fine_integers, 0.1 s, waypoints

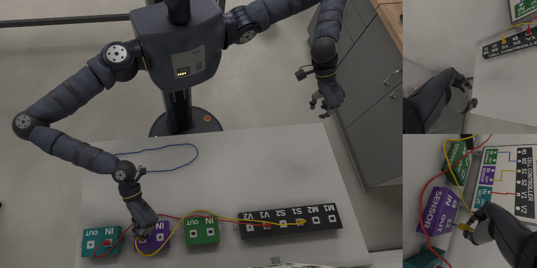R 579 -361 112, 53 -56 -63, 73 68 1, 4, tips 15 33 124, 16 58 126, 6 45 63, -10 43 56, -22 42 50. L 449 350 234, 0 0 -100, -98 -20 0, 14, tips 15 -26 124, 15 -67 126, 6 -44 75, -10 -40 66, -21 -39 60. Base. Camera 699 -212 985, -39 18 -90, 39 92 1
57888,-36141,11245,9240,20970,-4243,424,1500,3260,12426,1571,5829,12556,635,4538,6283,-988,4292,5584,-2181,4194,5045,44890,35017,23358,-24326,19875,25,1432,1493,-2611,12419,1527,-6727,12560,616,-4358,7460,-1001,-4013,6566,-2147,-3906,5999,0,0,0

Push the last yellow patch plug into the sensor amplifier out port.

57896,-36090,10314,9244,20966,-4242,0,1602,4642,11980,1760,4470,12065,627,4481,6302,-1018,4229,5614,-2103,4080,5169,44895,35051,23342,-24243,20018,39,1407,1467,-2586,12422,1509,-6772,12565,630,-4362,7416,-1005,-4021,6548,-2159,-3925,5939,77,0,5
